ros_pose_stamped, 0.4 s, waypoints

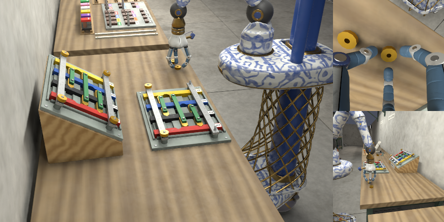R 380 -132 29, 0 1 -100, 1 100 1, 42, tips 0 -29 147, 25 15 146, -25 15 146. Base. Camera 741 1559 784, -15 -85 -51, -98 18 0
pose: {position: {x: 0.3802, y: -0.1322, z: 0.0290}, orientation: {x: 0.003, y: 1.000, z: 0.004, w: 0.001}}
gripper: {position: 0.0421}
thumb: {thumb_x: 0.0000, thumb_y: -0.0289, thumb_z: 0.1466}
index: {index_x: 0.0252, index_y: 0.0146, index_z: 0.1465}
middle: {middle_x: -0.0252, middle_y: 0.0145, middle_z: 0.1462}
base: {forward: 0.0000, left: 0.0000, turn_left: 0.000}

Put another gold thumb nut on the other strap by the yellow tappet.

pose: {position: {x: 0.3807, y: -0.1313, z: 0.0163}, orientation: {x: 0.003, y: 1.000, z: 0.003, w: 0.002}}
thumb: {thumb_x: 0.0000, thumb_y: -0.0287, thumb_z: 0.1465}
index: {index_x: 0.0252, index_y: 0.0147, index_z: 0.1464}
middle: {middle_x: -0.0254, middle_y: 0.0145, middle_z: 0.1461}
base: {forward: 0.0001, left: -0.0001, turn_left: 0.000}
